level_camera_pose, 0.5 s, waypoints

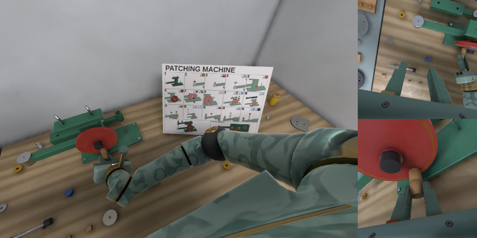R -280 558 244, -61 48 63, 78 50 38, 21. L -471 281 118, -9 98 19, 90 0 44, 36. Base. Head -26 52. Camera 603, 0 79 61, 100 0 0
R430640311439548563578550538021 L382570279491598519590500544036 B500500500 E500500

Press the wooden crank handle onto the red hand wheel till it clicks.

R429640313439548563578550538000 L382570280
